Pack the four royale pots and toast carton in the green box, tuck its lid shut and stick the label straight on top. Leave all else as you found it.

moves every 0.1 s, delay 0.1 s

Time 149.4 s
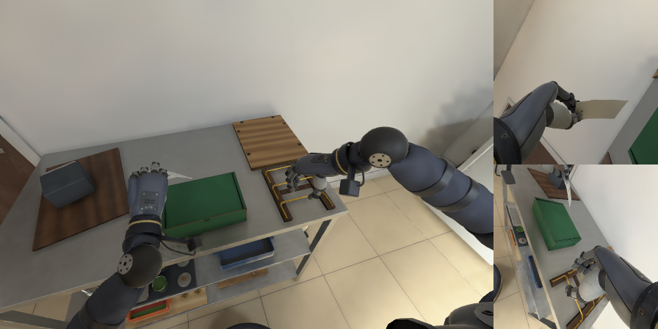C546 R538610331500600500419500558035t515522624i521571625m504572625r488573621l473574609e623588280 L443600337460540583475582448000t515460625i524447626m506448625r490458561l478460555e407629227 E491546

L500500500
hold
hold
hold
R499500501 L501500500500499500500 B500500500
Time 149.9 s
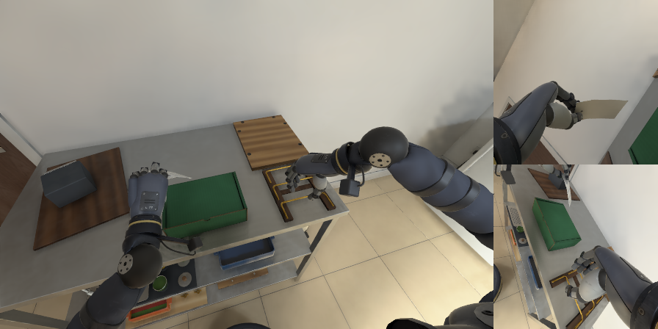C546 R538610331500600500419500558035t515522624i521571625m504572625r488573621l473574609e623588280 L443600337460540583475582448000t515460625i524447626m506448625r490458561l478460555e407629227 E491546

R493501504500497500500 L505502501501496500500
R485503509501494500500 L510504502502492500500
R477505515501491500500 L516507503503488500500
R471506519501488499500 L521509503504484500500e550515510
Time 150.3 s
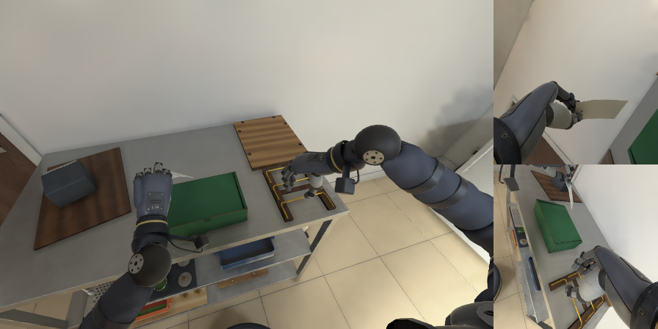C546 R534610333500600501416499555035t515522624i521571625m504572625r488573621l473574609e620591284 L445601338455539580478583448000t515460625i524447626m506448625r490458561l478460555e414632228 E491546

R468506521502486499500 L524509504505482499500e543510519
R467506521502486500500 L524508504505482499500e532504529
R467506520502487500500 L523509503505483500500t501495498i500501499m499504497e529501531
R467506520502487500500 L522509504505483500500t501494498i500502499r500500499e536500526
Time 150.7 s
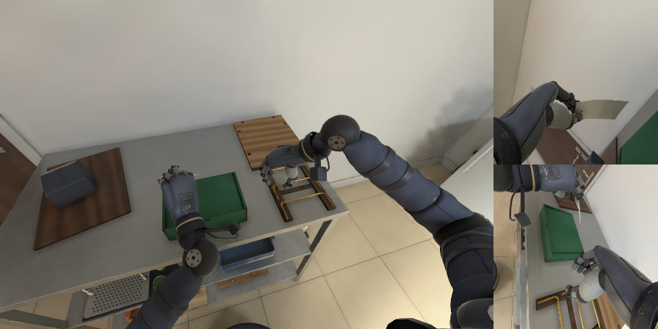C546 R521613342500600502407499537035t515522624i521571625m504572625r488573621l473574609e605597296 L454605339436534569492586450000t515460625i524447626m506448625r490458561l478460555e432637236 E491546

R468506520502487500500 L522509504505482499500m500504498l500500499e542498522
R468506520502487500500 L523511503505483499500e538494525
R468506520502487500500 L522515502506484500500r500500499e528492528
R467506520502487500500 L518518501508486501500e520490528
